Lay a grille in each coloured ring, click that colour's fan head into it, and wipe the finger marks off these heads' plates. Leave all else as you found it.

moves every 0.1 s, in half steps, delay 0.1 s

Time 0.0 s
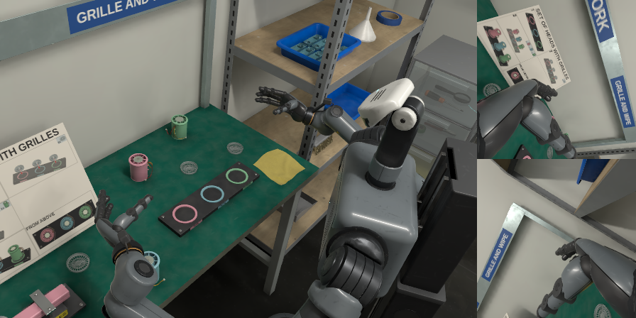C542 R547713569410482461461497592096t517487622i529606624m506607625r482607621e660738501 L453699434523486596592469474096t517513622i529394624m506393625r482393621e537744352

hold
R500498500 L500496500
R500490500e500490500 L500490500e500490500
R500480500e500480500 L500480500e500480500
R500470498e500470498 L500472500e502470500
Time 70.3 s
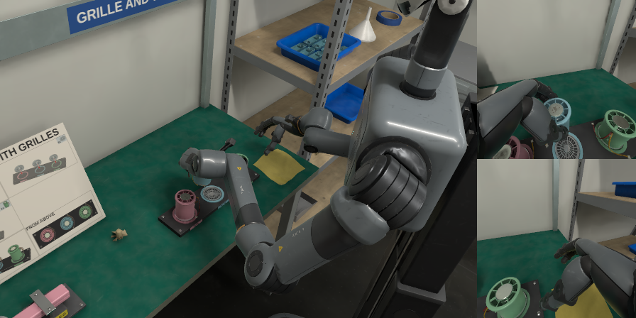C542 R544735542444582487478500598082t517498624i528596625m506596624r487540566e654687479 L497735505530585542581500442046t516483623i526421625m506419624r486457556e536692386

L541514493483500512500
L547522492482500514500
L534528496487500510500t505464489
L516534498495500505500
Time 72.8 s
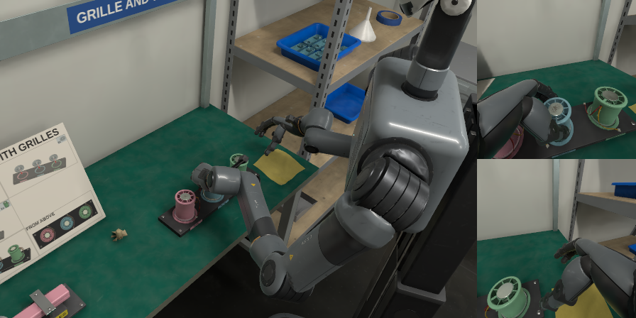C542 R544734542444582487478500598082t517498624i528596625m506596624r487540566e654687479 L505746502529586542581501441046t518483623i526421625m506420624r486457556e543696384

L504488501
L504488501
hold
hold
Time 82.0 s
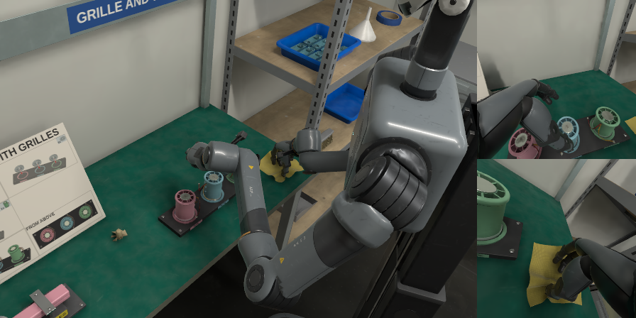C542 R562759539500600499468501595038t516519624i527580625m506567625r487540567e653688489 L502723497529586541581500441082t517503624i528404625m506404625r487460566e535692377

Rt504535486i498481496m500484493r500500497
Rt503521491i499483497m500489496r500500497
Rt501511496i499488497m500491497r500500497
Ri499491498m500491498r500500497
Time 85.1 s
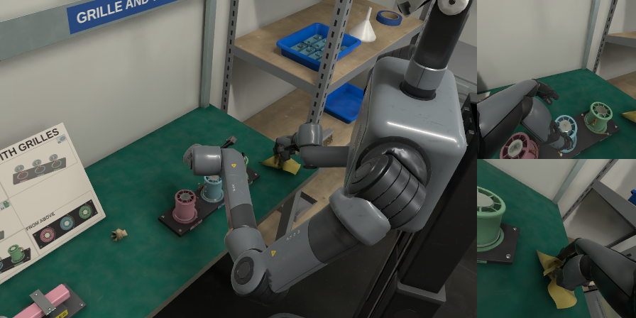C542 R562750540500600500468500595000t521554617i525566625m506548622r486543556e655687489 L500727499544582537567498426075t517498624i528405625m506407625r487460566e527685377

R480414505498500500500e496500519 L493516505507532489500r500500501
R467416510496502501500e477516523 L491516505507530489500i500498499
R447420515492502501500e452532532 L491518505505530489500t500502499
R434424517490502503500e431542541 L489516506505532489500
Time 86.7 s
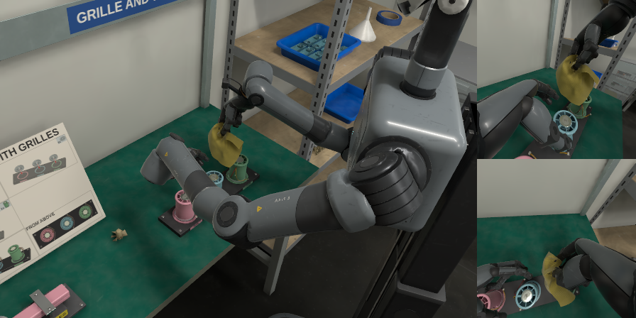C542 R510715521479586453476542588000t521554617i525566625m506548622r486543556e606702503 L498733501570570518524500403080t517501623i528405625m506405625r487460567e518674400

hold
hold
hold
hold
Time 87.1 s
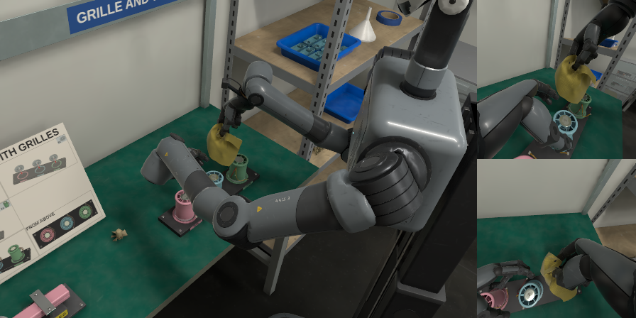C542 R510714521479585452476543587000t521554617i525566625m506547622r486543556e606702503 L498733501570570518524500403080t517501623i528405625m506405625r487460567e518674400

hold
hold
hold
hold
hold
hold
R500500500
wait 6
L504518499t500496500i500504500m500503500
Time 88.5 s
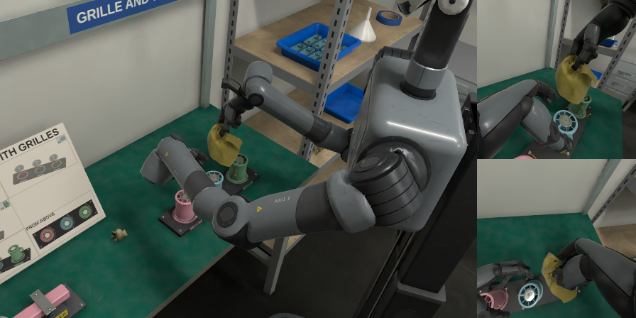C542 R510714521479585452475543587000t521554617i525566625m506547622r486543556e606702503 L498733501570570518524500403080t517501623i528405625m506405625r487460567e518674400

L508536501t500495501i500503501m500502500
L514546502t500486501i499507501m500507500r500500498
L517548504t500498500i500501500m500501500r500499500
L519542504t500492500i500504500m500504500r500500499
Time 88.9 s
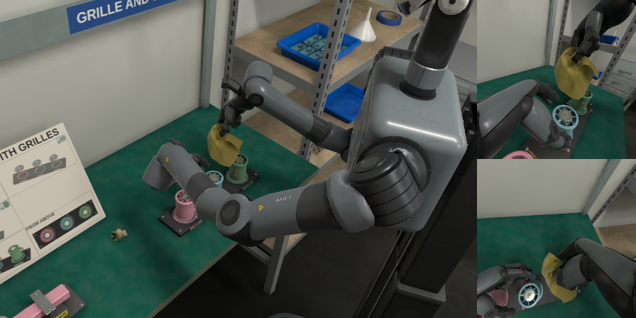C542 R510714521479585452475543587000t521554617i525566625m506547622r486543556e606702503 L500741501570569518524500403066t517493624i527410625m506409625r487460566e522676404

L515530504t500506499i500498499m500499500r500500501
L508516503
hold
hold
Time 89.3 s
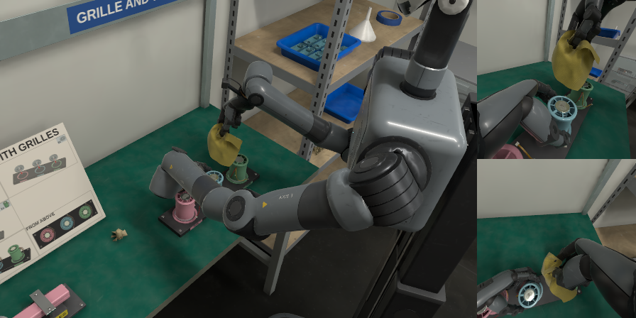C542 R510714521479585452475543587000t521554617i525566625m506547622r486543556e606702503 L503747502570570518524500403070t517496624i528409625m506409625r487460567e524677407

hold
hold
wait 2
R499526496504500498500t500514492i499482494 Lt500494500i499506500m500504500
R499552490506500497500t500512494m500489494 Lm500505500
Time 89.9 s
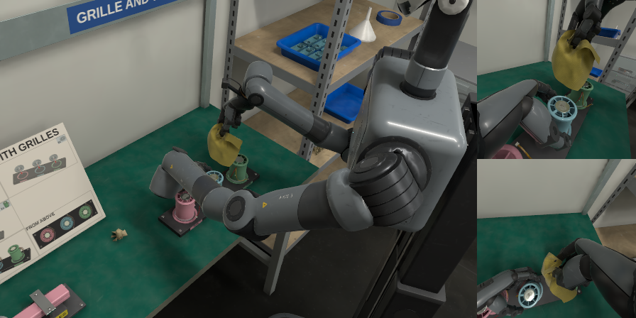C542 R510717521480586453476542588000t521554617i525566625m506547622r486543556e607702502 L503747502569570518524500403070t517497623i528410624m506410625r487460567e523677407

R495568478506500499500t500510495i499484495m500490495e529498502 Lt500494500i499506500m500505500
R493572465m500491495e528496513 Lt500495500i499506500m500505500
R490554453498500502500t499509495e514500498 Lt500495500i499505500m500505500
R485528444490500503500t499509496i499485495e499504480 Lt500495500i499505500m500505500
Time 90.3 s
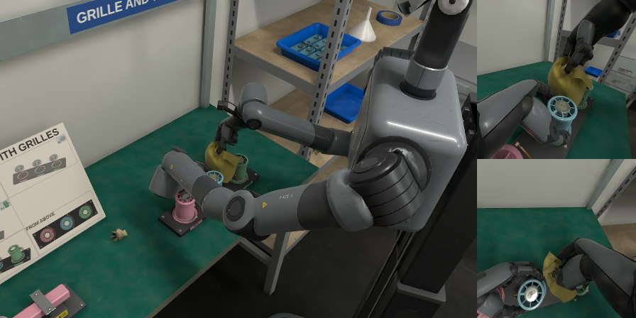C542 R508731514480587455476540588000t521553617i525566625m506547623r486543556e612702503 L503747502569570518524500403056t517489623i527418624m506416625r487460567e523677407

R482512440486500504500e494502485 L500500498t500496500i500499500m500505500
R482508442486500504500e499498504 Lt500496500i500499500m500505500
R489508459486500504500t499508496e501498508 Lt500501500m500502500
R495506480488500504500e504500499 Lt500492500i500506500m500505499r500500499
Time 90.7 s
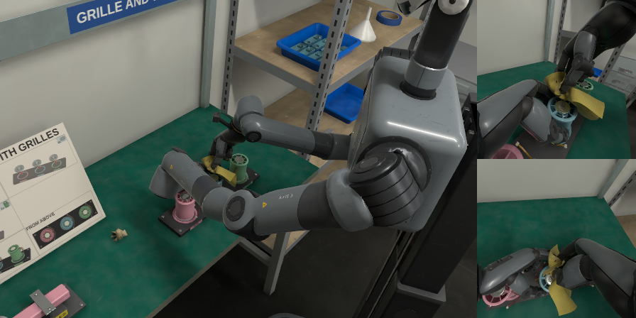C542 R505733502478581446475548584000t521553617i525566625m506547623r486543556e611702502 L502747502569570518524500403051t517486623i527417624m506419625r487460567e524676407

R499506492490500503500e505502495 Lt501481497i499511499m500510497r500500497
R499506496490500503500 Lt502473495i499515499m500514497
R499506496490500503500m500492495 Lt502473494i499515498m500514497r500500497
R499504496490500503500 Lr500500497
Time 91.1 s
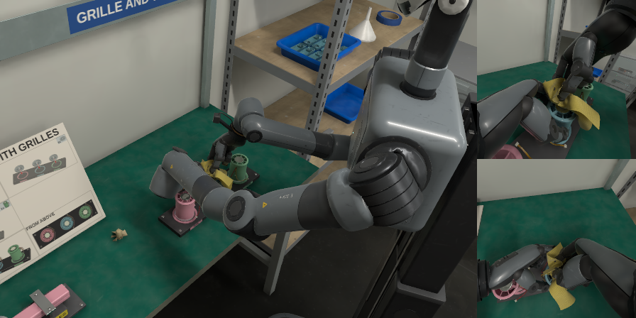C542 R504734500476577440473554580000t521553617i525566625m506547623r486543556e612702501 L503747502569570518524500403047t516484623i527419625m506421625r487460564e523677407

R499504496490500501500 Li499515498r500500497
R499506496492500501500 Lt502473494m500514497r500500497
R500506498492500503500 Li499516498r500500497
R500506498492500503500
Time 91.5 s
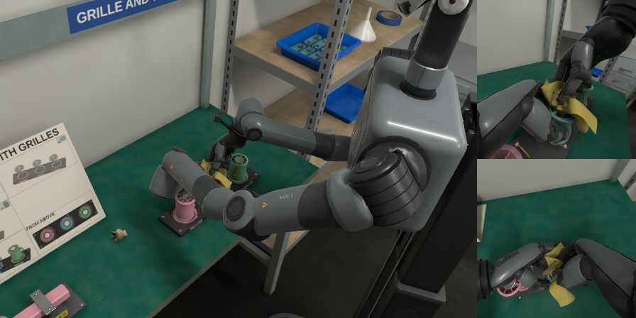C542 R504735499475572435472559576000t521553617i525566625m506547623r486543556e613702500 L503747502570570518524500403047t516484623i527420625m506421625r487460560e523677407

R499504496492500503500e505498505 Lm500515496r500499498
R499506496490500501500e506496513
R499508496490500501500e505498507
R499510494492500501500e504500499 Lr500499499
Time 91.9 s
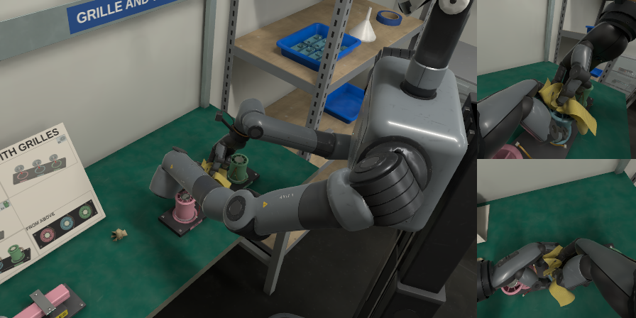C542 R504735499473567431471563572000t521553617i525565625m506547623r486543556e614701501 L503747502569570518525500403047t516484623i527420625m506421625r487459558e523676407

hold
hold
hold
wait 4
R489508495
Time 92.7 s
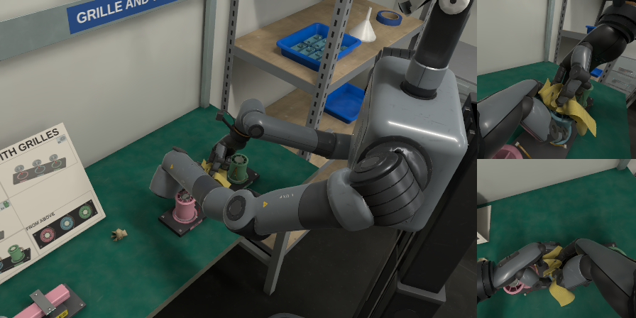C542 R504735499472566430471564571000t521553617i525565625m506547623r486543556e614701501 L503747502569570518525500403047t516484623i527420625m506421625r487458557e523676407

R481506494
R486506486
R495506476
R509506477
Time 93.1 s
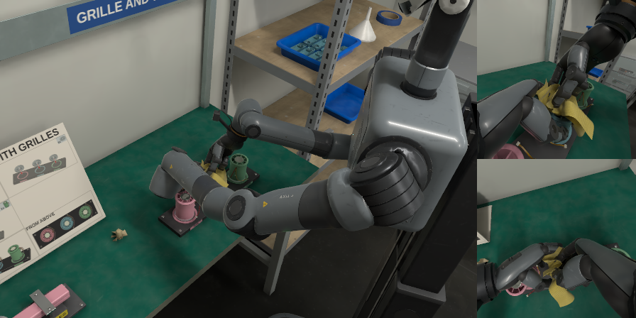C542 R502735497472566430471564572000t521553617i525565625m506547623r486543556e612702500 L502747501570569518525500403047t516484623i527420625m506421625r487458557e523676407

R520506483
R524506501
R518506514
R505506522
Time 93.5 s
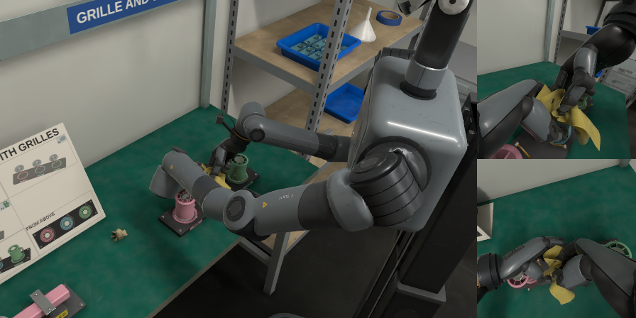C542 R505735496472566430471564571000t521553617i525565625m506547623r486543556e616701500 L503747502570570518525500403047t516484623i527420625m506421625r487458557e524677407

R491506521
R479506511
R476506499
R484506486
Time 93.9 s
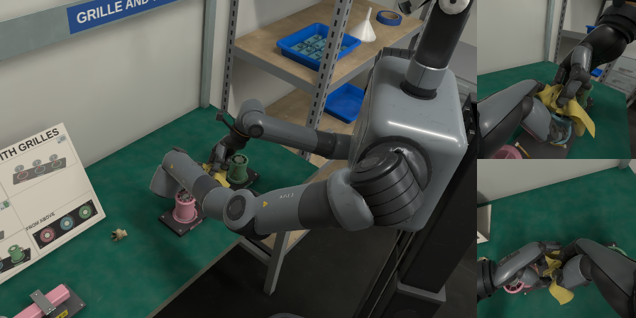C542 R503735499473566430471564571000t521553617i525564625m506547623r486543556e612702501 L502747502569570518525500403047t516484623i527419625m506421625r487458557e523676407

R497506476
R509506477
R520506485
R522506501
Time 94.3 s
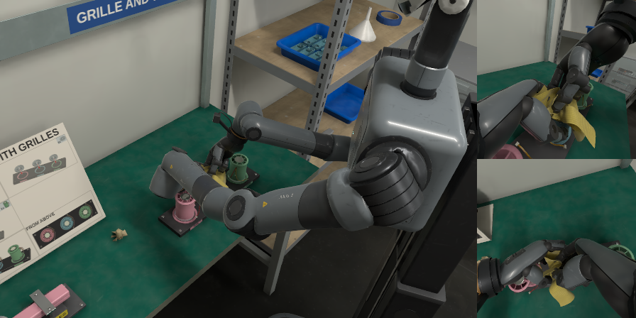C542 R503735495472566430471564571000t521553617i525565625m506547622r486543556e614702499 L503747502570569518525500403047t516484623i527420625m506421625r487458557e524676407

R518506514
R505506522
R491506521
R479506511
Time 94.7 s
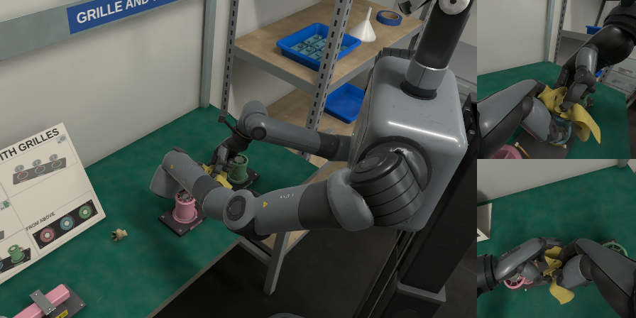C542 R505735498473565429471564571000t521552617i525564625m506547622r486543556e614701500 L503747502569570518525500403047t516484623i527419625m506421625r487458557e524676407

R478504499 L500500498
R484506486
R495506476
R509506479
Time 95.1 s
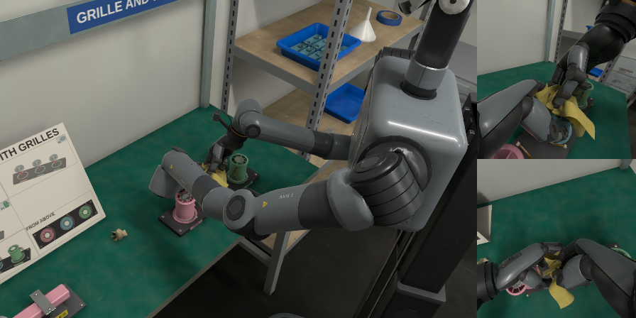C542 R502735497473566430471564571000t521552617i525565625m506547622r486543556e612702500 L502747501570570518525500403047t516484623i527420625m506421625r487458557e523676407

R520506485e522498499
R524506501
R520506514
R505506522
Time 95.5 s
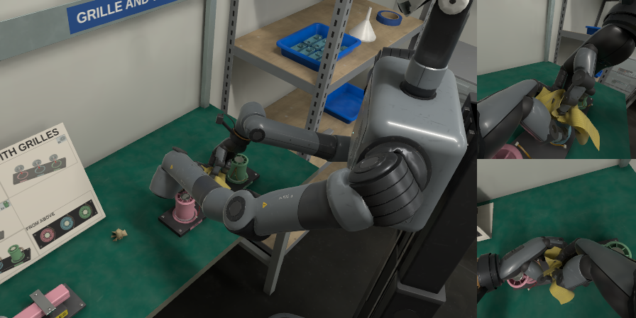C542 R505735496472566430471564571000t521552617i525564625m506547622r486543556e616701500 L503747502569570518525500403047t516484623i527419625m506421625r487458557e524677407

R489506522
R479506511
R478506499
R486506486
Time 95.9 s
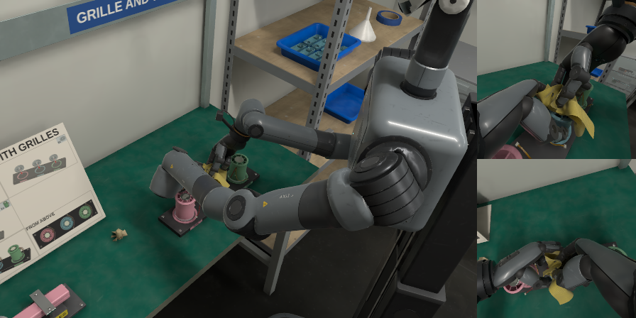C542 R503735499473566430471564571000t521552617i525564625m506547622r486543556e612701501 L502747502569570518525500403047t516484623i527419625m506421625r487458557e523676407

R495506476
R509506477
R520506485
R524506501
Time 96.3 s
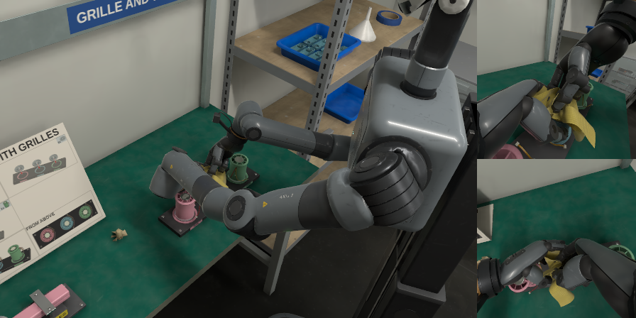C542 R503735495472566430471564571000t521552617i525565625m506547622r486543556e614702499 L503747502570570518525500403047t516484623i527420625m506421625r487458557e524677407

R518506514
R505506522
R493502523
R493480521
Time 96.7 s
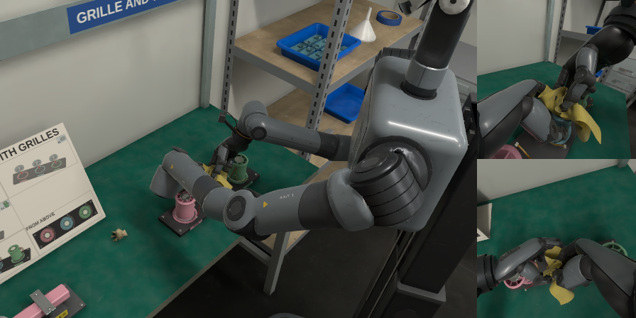C542 R505735498473565429471564571000t521552617i525564625m506547622r486543556e615701501 L503747502569570518525500403047t516484623i527419625m506421625r487458557e524676407

R499454522504500498500
R509432535512500496500
R515422555522500495500
R519432566527500492500e488488550
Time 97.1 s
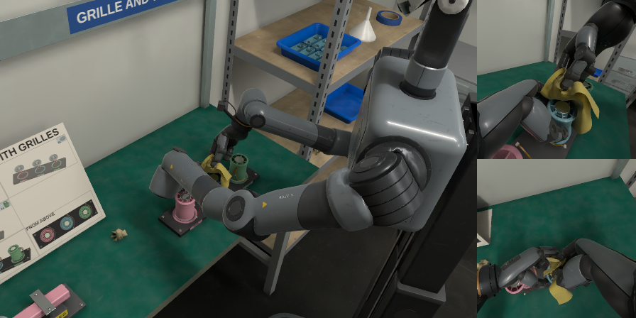C542 R506725505474570434472560575000t521553617i525565625m506547622r486543556e612701506 L503747502569570518524500403047t516484623i527420625m506421625r487458557e523676407

R519450570531500490500
R516466560527500490500
R511476541519500493500
R507488519510500497500
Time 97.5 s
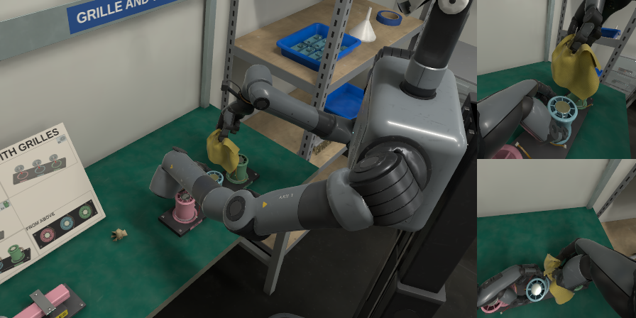C542 R510715520478584450476545586000t521553617i525565625m506547622r486543556e611698514 L503747502570570518524500403047t516484623i527420625m506421625r487458557e523677407

R501496506504500499500
hold
hold
hold
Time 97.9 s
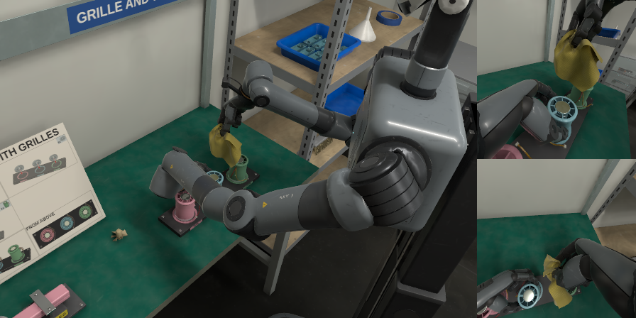C542 R510714521479586453476543587000t521553617i525565625m506547622r486543556e610698515 L503747502569570518524500403047t516484623i527420625m506421625r487458557e523677407

hold
hold
Lt502478495i499513498m500512497r500499499
Lt501491499i500505500m500505499r500500499
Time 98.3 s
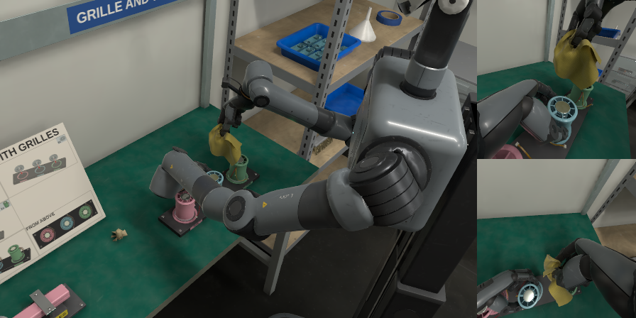C542 R510714521479586453476543587000t521553617i525565625m506547622r486543556e610698515 L503747502569570518524500403047t516484623i527420625m506421625r487458557e523677407

Lt500501500i500499500m500499500r500501500
Lt500501500r500501501
Lt500502500i500498500m500498500
Lt500502500i500498500m500498500
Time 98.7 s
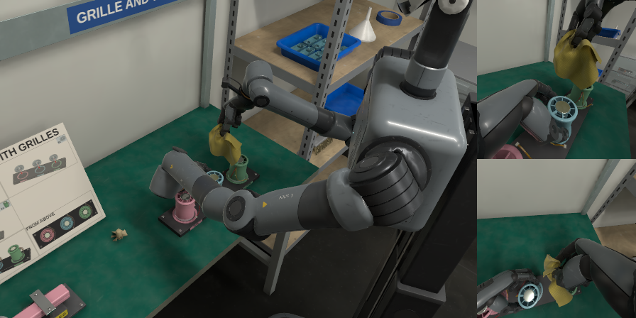C542 R510714521479585453476543587000t521553617i525565625m506547622r486543556e610698515 L503747502569570518524500403051t516486623i527418625m506419625r487458557e523677407

Lt500506500i500495500m500495500r500500501
Lt500511500i501489500m500490500r500501505
R502500500 Lt501511500i501489500m500490500r500501505
Li501495500m500494500r500501506
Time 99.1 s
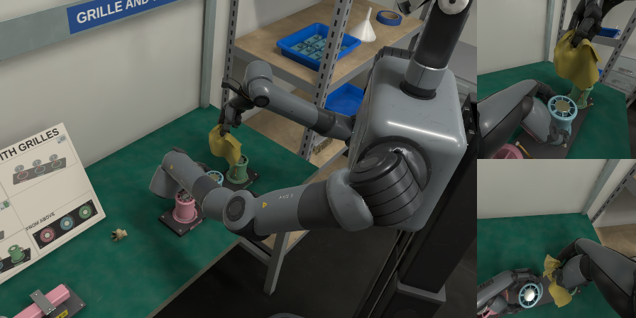C542 R510714521479585453476543587000t521553617i525565625m506547622r486543556e611698515 L503747501569570518524500403067t516494624i528409625m506411625r487459560e524677407

R500500500 Li500501500r500501505
hold
Lr500500502
hold
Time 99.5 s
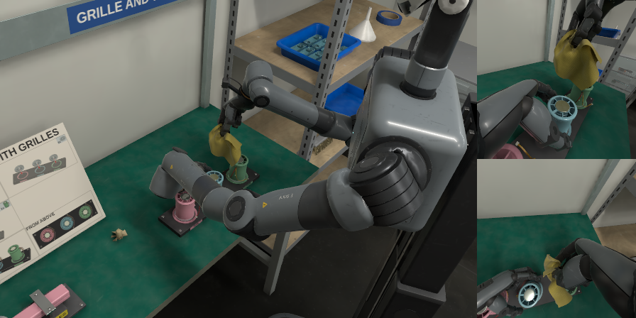C542 R510714521479585453476543587000t521553617i525565625m506547622r486543556e611698515 L503747501569570518524500403075t517499623i528408625m506408625r487460566e524677407

hold
R482500488500490500500 Lt500502500i500497500m500497500
R462500475500480500500
R445500463500472500500 Lt500502500
R431500452500468500500
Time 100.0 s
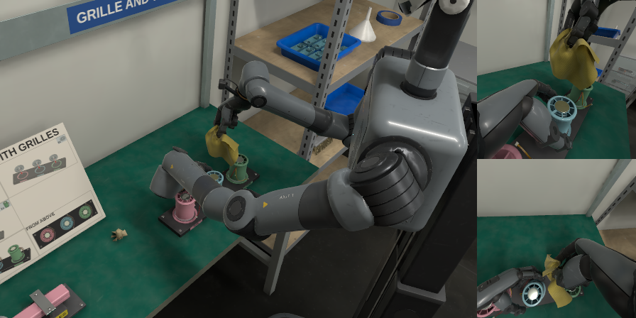C542 R505714517484586451467543584000t521553617i525565625m506547622r486543556e604697517 L503747502569570518524500403079t517501623i528405625m506405625r487460566e523677407

R427500449500464500500
R427500449500464500500
R429498449500464500500
R431498450500466502500
